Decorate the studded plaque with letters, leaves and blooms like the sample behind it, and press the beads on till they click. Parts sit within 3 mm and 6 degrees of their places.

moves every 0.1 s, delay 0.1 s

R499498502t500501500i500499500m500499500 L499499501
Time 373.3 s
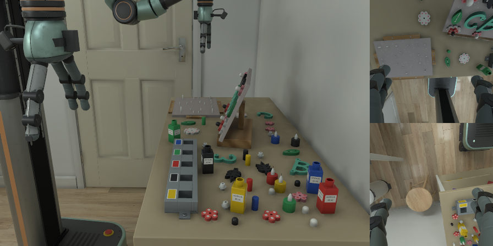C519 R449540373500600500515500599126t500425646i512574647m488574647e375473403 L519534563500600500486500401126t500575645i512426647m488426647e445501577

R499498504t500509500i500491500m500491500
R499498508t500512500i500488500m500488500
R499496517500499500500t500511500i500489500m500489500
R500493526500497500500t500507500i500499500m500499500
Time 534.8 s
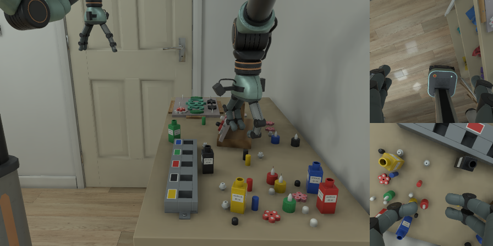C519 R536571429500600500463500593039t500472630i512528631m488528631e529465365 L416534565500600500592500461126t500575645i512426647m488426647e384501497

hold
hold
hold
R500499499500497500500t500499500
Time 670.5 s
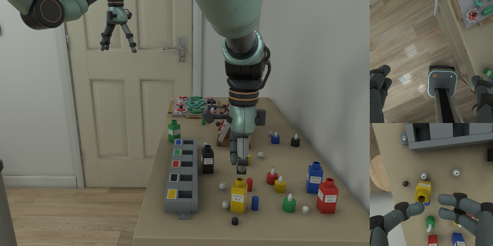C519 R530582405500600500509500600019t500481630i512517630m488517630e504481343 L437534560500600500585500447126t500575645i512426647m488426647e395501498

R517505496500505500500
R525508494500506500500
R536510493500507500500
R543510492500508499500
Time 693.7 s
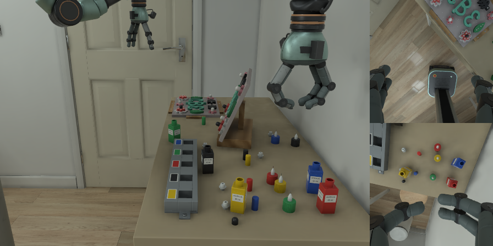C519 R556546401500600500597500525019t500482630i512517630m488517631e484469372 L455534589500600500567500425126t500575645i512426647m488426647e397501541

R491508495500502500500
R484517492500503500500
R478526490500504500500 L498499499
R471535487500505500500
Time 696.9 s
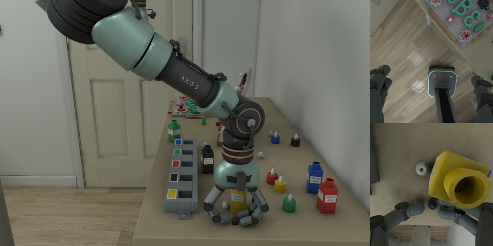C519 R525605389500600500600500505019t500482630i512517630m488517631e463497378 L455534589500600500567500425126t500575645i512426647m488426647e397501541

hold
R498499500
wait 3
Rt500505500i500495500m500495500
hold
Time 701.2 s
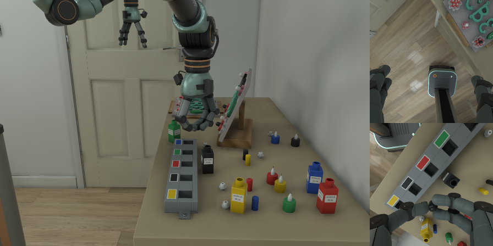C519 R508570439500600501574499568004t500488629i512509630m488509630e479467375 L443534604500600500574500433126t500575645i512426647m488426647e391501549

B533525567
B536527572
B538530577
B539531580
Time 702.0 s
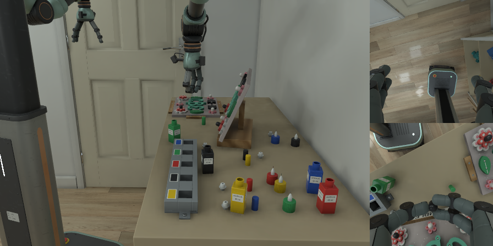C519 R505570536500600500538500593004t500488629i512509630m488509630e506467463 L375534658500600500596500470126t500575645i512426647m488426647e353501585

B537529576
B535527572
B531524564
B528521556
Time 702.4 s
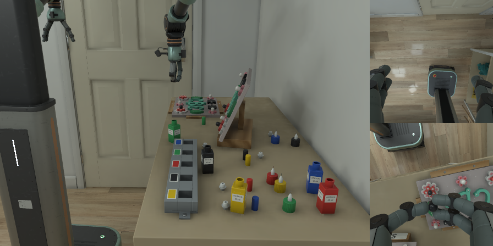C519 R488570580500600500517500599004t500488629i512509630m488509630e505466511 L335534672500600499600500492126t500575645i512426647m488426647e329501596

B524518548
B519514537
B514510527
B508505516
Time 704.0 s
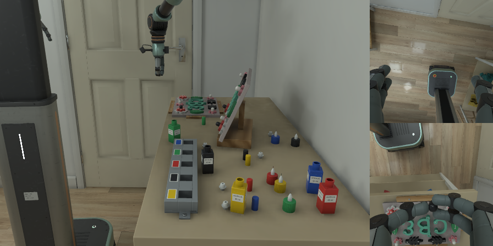C519 R471570608500600500502500600004t500488629i512509630m488509630e496467547 L307534675500600500600500506126t500575645i512426647m488426647e309501600

R517510510
R525515515498501499500
R533522519498501499500
R537527522497500500500
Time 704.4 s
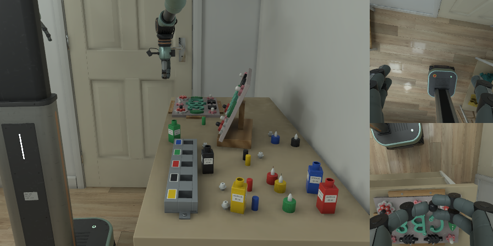C519 R480576613500600498503502600004t500488629i512509630m488509630e492476545 L307534676500600500600500506126t500575645i512426647m488426647e309501601

R536529520497500500500
R532530519
R525526514499500498500
R517521509499500498500
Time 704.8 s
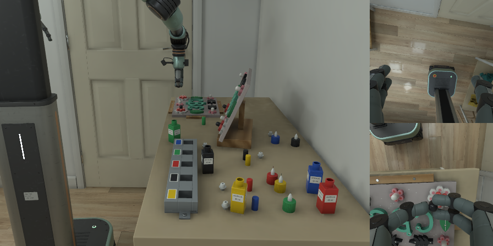C519 R494588622499600494503506600004t500488629i512509630m488509630e481494553 L307534676500600500600500506126t500575645i512426647m488426647e309501601

R510515504
R504511501
R501505500
hold
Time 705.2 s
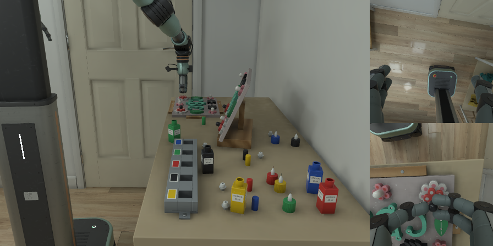C519 R498595624500600493503507600004t500488629i512509630m488509630e475499560 L307534676500600500600500506126t500575645i512426647m488426647e309501600

hold
hold
R499500499504500500500
R499501498507500500500
R499502498506500500500
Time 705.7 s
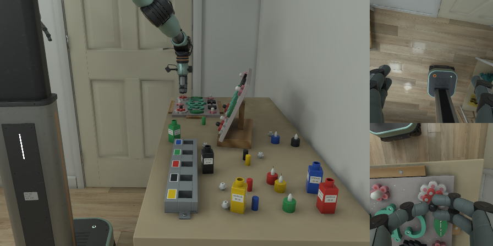C519 R498595624500600495503505600004t500488629i512509630m488509630e475500560 L307534676500600500600500506126t500575645i512426647m488426647e309501600

R499502499
R499504499
R499504499
R499503499
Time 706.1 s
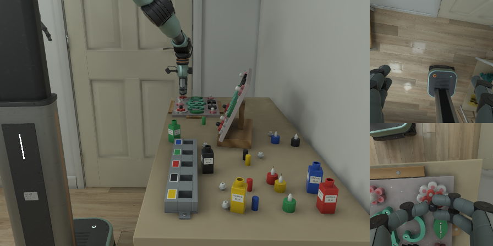C519 R498597624500600500503500600004t500488629i512509630m488509630e475499557 L307534675500600500600500506126t500575645i512426647m488426647e309501600

R499500499
hold
hold
Ri500498499
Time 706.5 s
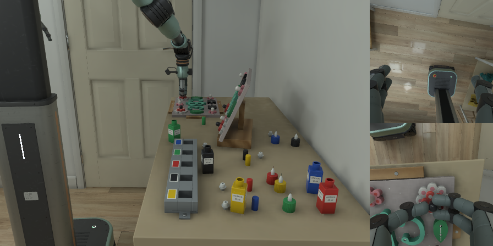C519 R498598624500600500503500600004t500488629i512509630m488509630e475500558 L307534676500600500600500506126t500575645i512426647m488426647e309501600

Rt500501500i500499500m500499500
Rt500499500i500501500m500501500
Rt500498500i500502500m500502500
Rt500496500i500504500m500504500
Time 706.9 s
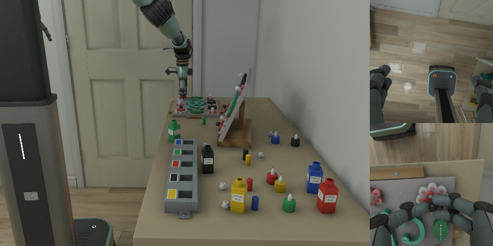C519 R498598624500600500503500600005t500488629i512510630m488510631e475500558 L307534676500600500600500506126t500575645i512426647m488426647e309501600

Rt500495500i500505500m500505500
Ri500506500m500506500
hold
Ri500502500m500502500
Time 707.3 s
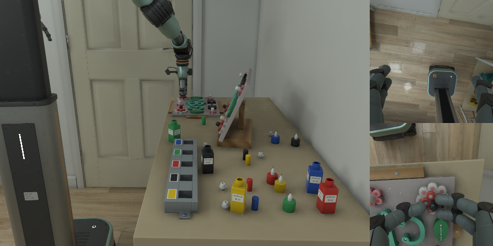C519 R498598624500600500503500600014t500483629i512514630m488514631e475500558 L307534676500600500600500506126t500575645i512426647m488426647e309501600

hold
hold
R499495499
R499491500
R500489502
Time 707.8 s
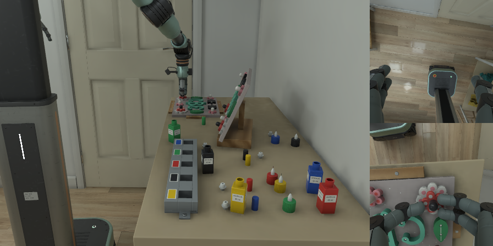C519 R498597624500600500503500600017t500482629i512516630m488516631e475500558 L307534676500600500600500506126t500575645i512426647m488426647e309501600

R499490505
R500493508
R500496510
R499499508
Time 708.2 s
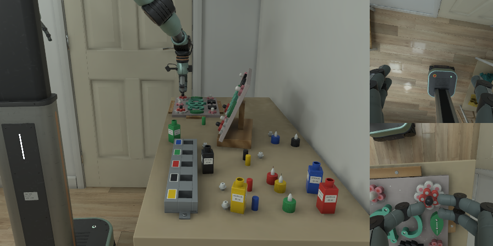C519 R498594626500600500503500600017t500482629i512516630m488516631e476498558 L307534676500600500600500506126t500575645i512426647m488426647e309501600

R499501506
R499504502
R499506500
R499508498
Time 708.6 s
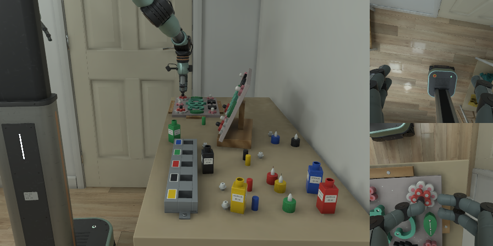C519 R498595629500600500503500600017t500482629i512516630m488516631e474500562 L307534676500600500600500506126t500575645i512426647m488426647e309501600

R499511499
R499513500t500498503
R499514500t500498505
R499514500t500497507
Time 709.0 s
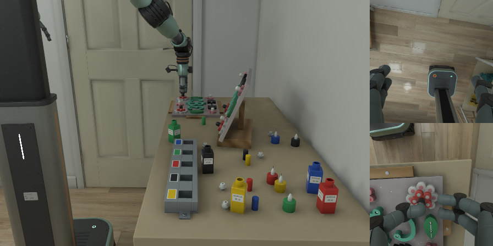C519 R498596628501600500503500600015t500484625i512516630m488516631e473501564 L306534675500600500600500506126t500575645i512426647m488426647e309501600

R499512501
R500507501t500496509
R500501501t500495510
R499494500t500495510
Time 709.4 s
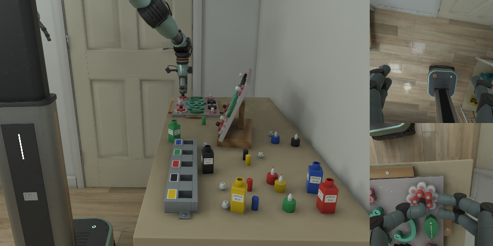C519 R498596629501600499503501600016t500484626i512516630m488516631e473501563 L306534675500600500600500506126t500575645i512426647m488426647e309501601

R499490499t500495509
R499492498t500496506
hold
Rt500501498
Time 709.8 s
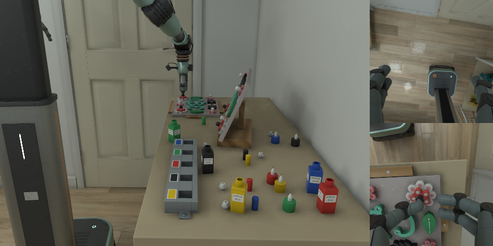C519 R498594629500600500503500600020t500480635i512516630m488516631e475499561 L307534676500600499600500506126t500575645i512426647m488426647e309501601

Rt500502496
R499498499t500500495i500503500m500503500
R499494500t500491496i500511500m500511500
R500488500t500487498i500514500m500514500
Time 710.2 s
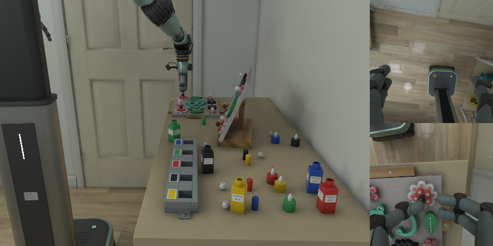C519 R498593629500600500503500600019t500481632i512517630m488517631e475499561 L307534675500600500600500506126t500575645i512426647m488426647e309501600

R500478501
R501468502
R499459501t500498500
R496455497
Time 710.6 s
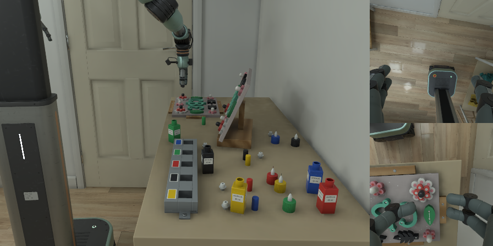C519 R498585630500600500503500600044t500469630i512530631m488530631e480495558 L307534676500600500600500506126t500575645i512426647m488426647e309501600

R490459491
R486466486
R485476483
R486484484
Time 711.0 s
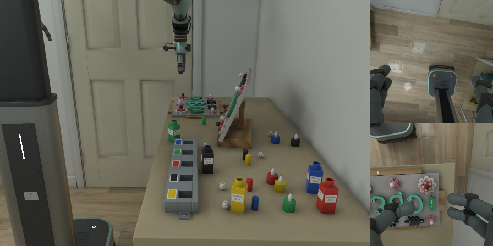C519 R495569627501600500503500600046t500468630i512531631m488531631e492478554 L307534676500600500600500506126t500575645i512426647m488426647e309501600

R489492488
R493498492
R496500495
R499499497500500501500
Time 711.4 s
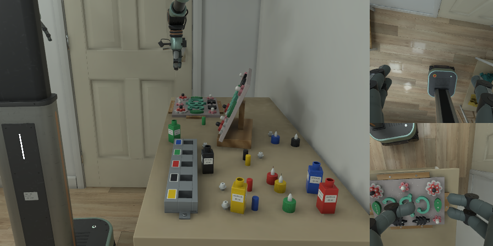C519 R491566622501600500503500600046t500468630i512531631m488531631e497466554 L307534676500600500600500506126t500575645i512426647m488426647e309501600

hold
hold
hold
hold
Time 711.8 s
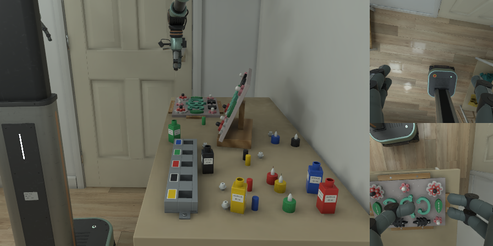C519 R491566622500600500503500600046t500468630i512531631m488531631e497466554 L307534676500600500600500506126t500575645i512426647m488426647e309501600

hold
hold
hold
hold
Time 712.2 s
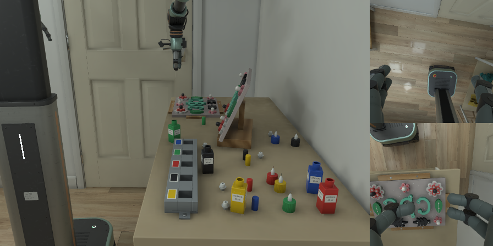C519 R491566622500600500503500600046t500468630i512531631m488531631e497466554 L307534676500600500600500506126t500575645i512426647m488426647e309501600

hold
hold
hold
hold
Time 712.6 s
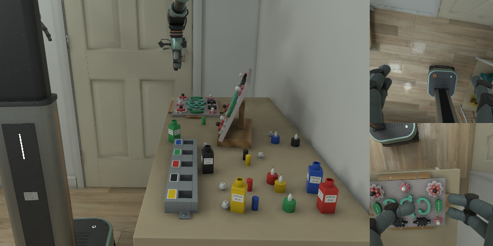C519 R491566622500600500503500600046t500468630i512531631m488531631e497466554 L307534676500600500600500506126t500575645i512426647m488426647e309501600

done
